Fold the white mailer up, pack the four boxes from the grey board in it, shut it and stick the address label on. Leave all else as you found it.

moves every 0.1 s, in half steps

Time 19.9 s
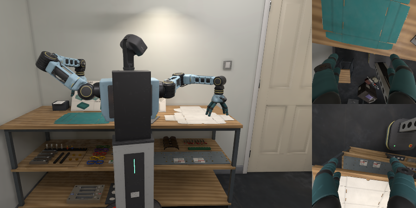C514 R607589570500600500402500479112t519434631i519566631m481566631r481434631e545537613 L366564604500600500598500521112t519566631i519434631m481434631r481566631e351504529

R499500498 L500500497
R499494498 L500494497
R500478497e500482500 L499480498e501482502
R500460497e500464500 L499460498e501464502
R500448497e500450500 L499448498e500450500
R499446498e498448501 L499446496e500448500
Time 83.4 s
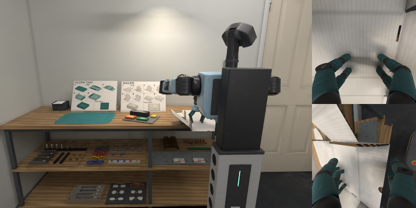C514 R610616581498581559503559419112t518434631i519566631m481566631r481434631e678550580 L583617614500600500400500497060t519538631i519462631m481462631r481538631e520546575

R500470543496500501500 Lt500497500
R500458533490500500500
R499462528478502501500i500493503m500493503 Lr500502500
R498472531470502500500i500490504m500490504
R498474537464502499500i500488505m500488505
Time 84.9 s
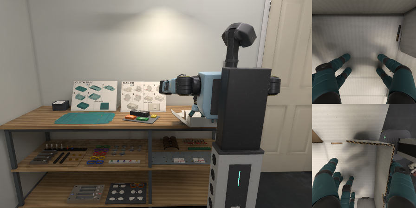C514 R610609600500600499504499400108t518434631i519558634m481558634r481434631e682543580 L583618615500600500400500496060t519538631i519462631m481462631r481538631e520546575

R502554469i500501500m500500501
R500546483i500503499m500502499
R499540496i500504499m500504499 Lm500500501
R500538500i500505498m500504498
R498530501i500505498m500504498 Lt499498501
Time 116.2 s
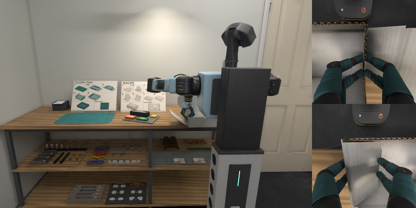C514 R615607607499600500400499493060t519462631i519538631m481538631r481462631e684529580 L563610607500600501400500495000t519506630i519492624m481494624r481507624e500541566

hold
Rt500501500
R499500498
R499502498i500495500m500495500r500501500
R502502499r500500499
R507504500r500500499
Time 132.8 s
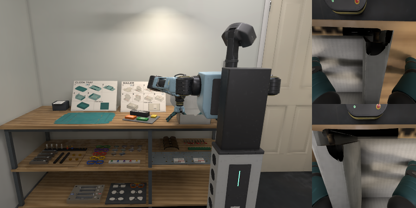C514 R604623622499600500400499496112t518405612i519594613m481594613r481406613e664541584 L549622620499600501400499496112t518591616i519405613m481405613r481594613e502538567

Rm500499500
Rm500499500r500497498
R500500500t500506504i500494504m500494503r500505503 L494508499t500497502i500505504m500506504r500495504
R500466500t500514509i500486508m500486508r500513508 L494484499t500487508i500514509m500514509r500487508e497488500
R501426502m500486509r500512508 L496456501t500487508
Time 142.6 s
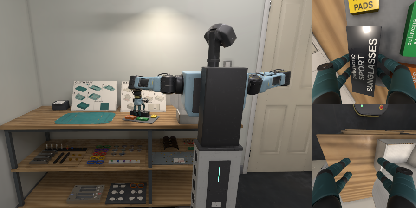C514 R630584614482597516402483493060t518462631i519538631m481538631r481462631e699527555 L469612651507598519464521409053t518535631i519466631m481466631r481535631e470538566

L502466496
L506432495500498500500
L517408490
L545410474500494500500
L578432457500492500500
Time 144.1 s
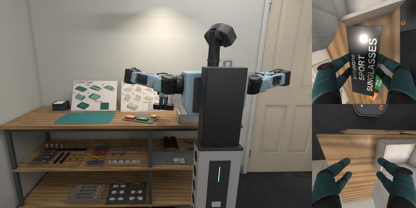C514 R630584614482597516402483493060t518462631i519538631m481538631r481462631e699526556 L521590625503598521483522404053t518535631i519466631m481466631r481535631e465526560

L624496479499488498500e565486566
L625496494499488498500e580490573
L627498503499486498500e592490573
L628498507499486498500
L627498510500486497500
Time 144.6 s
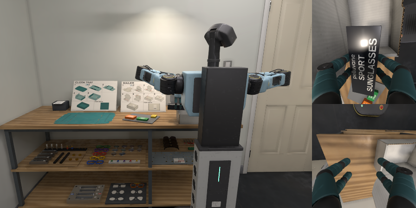C514 R630584614482597516402483493060t518462631i519538631m481538631r481462631e699527556 L550590624501598520493520402053t518535631i519466631m481466631r481535631e483523576

L627498510502488499500
L626500511502488499500
L619498509502488499500e615502534
L581498504
L540498500503496498500
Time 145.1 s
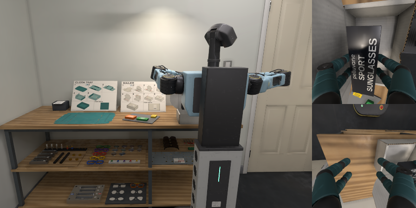C514 R631584614482597516402483493060t518462631i519538631m481538631r481462631e699527556 L576590627498598520502520402053t518535631i519466631m481466631r481535631e507523586

L507498500
hold
hold
hold
hold
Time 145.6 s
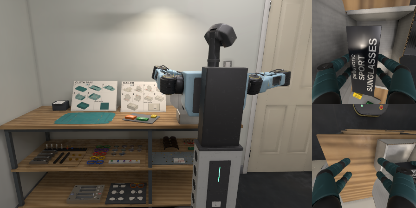C514 R630584614482597516402483493060t518462631i519538631m481538631r481462631e699527555 L577590627499598521503521402053t518535631i519466631m481466631r481535631e508523586

hold
L496500498
hold
hold
hold
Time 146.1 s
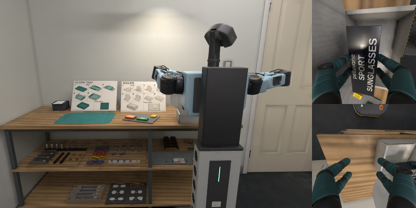C514 R630584614482597516402483493060t518462631i519538631m481538631r481462631e699527555 L577590628499598521503521402053t518535631i519466631m481466631r481535631e508523586

L499528498
L499558498
L498578497
L499580498
L498576497
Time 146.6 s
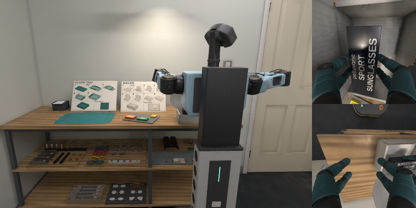C514 R630584614482597516402483493060t518462631i519538631m481538631r481462631e699527556 L577602628499598521503521402053t518535631i519466631m481466631r481535631e509530587

L498568497e508530501
L498552497
L499536498
L498520497
hold
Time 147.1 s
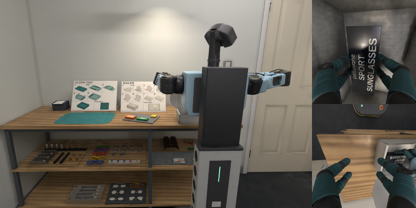C514 R630584614482597516402483493060t518462631i519538631m481538631r481462631e699527555 L577614628499598521503521402053t518535631i519466631m481466631r481535631e511535587

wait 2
L499500498t500495500i500509499m500509499r500491499
Lt500501500i500501500m500501500r500501500
Lt500502500i500498500m500498500r500502500
Lt500504500i500496500m500496500r500504500
Lt500505500i500494500m500494500r500505500
Lt500505500i500494500m500494500r500505500
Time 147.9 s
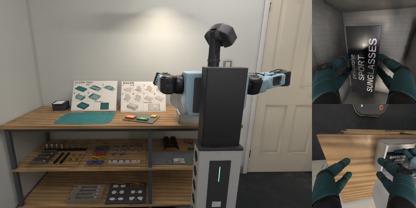C514 R630584614482597516402483493060t518462631i519538631m481538631r481462631e699527556 L577614628499598521503521402061t518539631i519462631m481462631r481539631e511535587

Lt500503500i500497500m500497500r500503500
Lt500501500
L499490498
L499476498
L496446498
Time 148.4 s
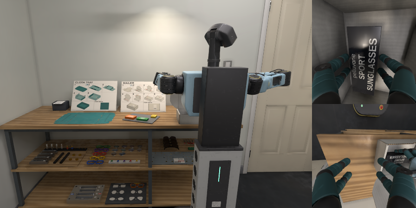C514 R630584614482597516402483493060t518462631i519538631m481538631r481462631e699527555 L577612628499598521503521402067t518542631i519459631m481459631r481541631e511534587

L490414497
L466404495497502500500e461450492
L431420492496506501500
L399450488494510502500
L378476487491512502500
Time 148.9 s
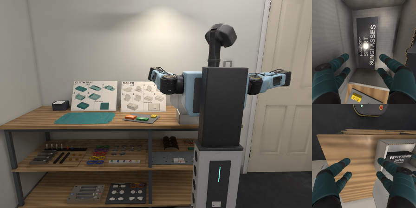C514 R630584614481597516402482493060t518462631i519538631m481538631r481462631e699527555 L568596626500598520500520402067t518542631i519459631m481459631r481541631e499525584

L370492487490512503500
L368498487490512503500e403498450
L369500485491514502500e408498444
L369500485491514502500e414498439
L370500487491512502500
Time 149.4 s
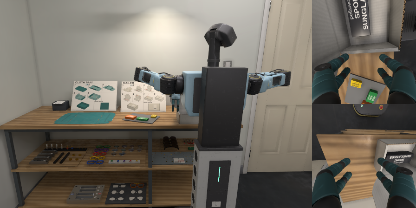C514 R630584614482597516402482493060t518462631i519538631m481538631r481462631e699527555 L539594623501599514489514402067t518542631i519459631m481459631r481541631e477525572

L368500491491512504500
L368500494491512504500
L368500497491514504500
L370500500491514502500
L370498500491512502500e466504451
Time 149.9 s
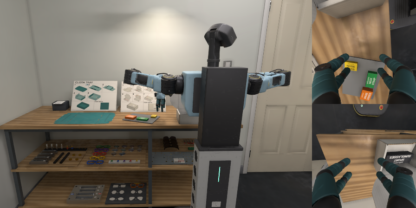C514 R630584614482597516402483493060t518462631i519538631m481538631r481462631e699527555 L510594622501600507479507402067t518542631i519459631m481459631r481541631e463527557

L368498501491512502500e472500456
L370498503492512503500
L378512501492512503500
L394536502494510502500
L423542500495508504500
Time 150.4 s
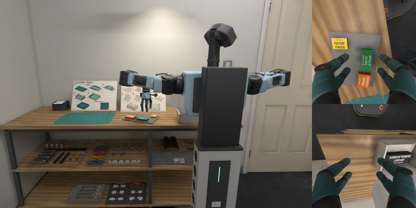C514 R630584614482597516402483493060t518462631i519538631m481538631r481462631e699527555 L482597622501600501470501405067t518542631i519459631m481459631r481541631e458529549

L459530498
L485512496
hold
L500498497
hold
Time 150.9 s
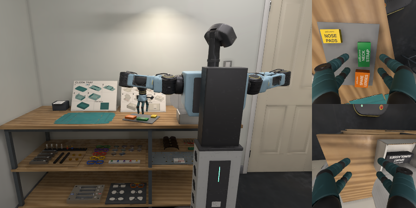C514 R630584614482597516402483493060t518462631i519538631m481538631r481462631e699527556 L477600622500600500468500405067t518542631i519459631m481459631r481541631e458530549

hold
L497542500r500499500
L496580501t500496500i500506500m500506500r500494500
L497590500i500503500m500503500r500497500
L499568498t500495500i500506500m500507500r500493500
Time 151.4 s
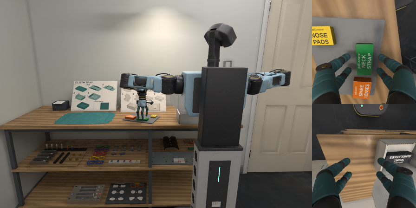C514 R630584614482597516402483493060t518462631i519538631m481538631r481462631e699527556 L476611622500600499468499405061t518539631i519462631m481462631r481538631e459533551

L500538497t500499500i500501500m500501500r500499500
L500514497
Li500499500r500502500
hold
Lm500499500
Lt500495500i500505500m500505500r500495500
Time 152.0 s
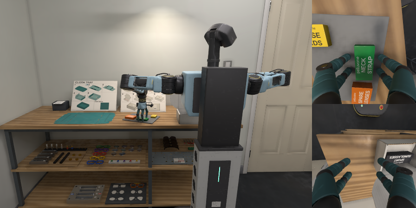C514 R630584614482597516402483493060t518462631i519538631m481538631r481462631e699527556 L476616622500600500468500405059t518538631i519463631m481463631r481538631e460535552

hold
Lt500495500
Lt500495500i500505500m500505500r500495500
Lt500495500i500505500m500505500r500495500
Lt500495500i500505500m500505500r500495500
